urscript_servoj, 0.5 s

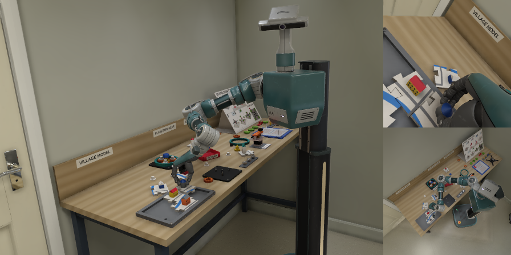R joints 66 28 -88 109 33 -106 115, 510 -47 44, 2 -1 -100, 79 -62 2, 17, tips 16 33 123, 23 64 125, 5 65 125, -10 43 56, -22 42 51. Torso joints 698. Base. Camera 876 1110 582, -33 -91 -25, -93 35 -7
servoj([1.1574, 0.4801, -1.5300, 1.8998, 0.5773, -1.8534, 2.0044])
rq_move(210)
set_thumb([0.016, 0.033, 0.123])
set_index([0.023, 0.064, 0.125])
set_middle([0.005, 0.065, 0.125])
set_ring([-0.010, 0.043, 0.056])
set_little([-0.022, 0.042, 0.051])
set_torso([0.698])
set_base([0.000, 0.000, 0.0000])

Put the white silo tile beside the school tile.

servoj([1.1462, 0.4778, -1.5363, 1.8912, 0.5645, -1.8431, 2.0075])
rq_move(250)
set_thumb([0.015, 0.049, 0.117])
set_index([0.022, 0.058, 0.123])
set_middle([0.006, 0.056, 0.122])
set_little([-0.021, 0.042, 0.051])
set_base([0.000, 0.000, 0.0001])
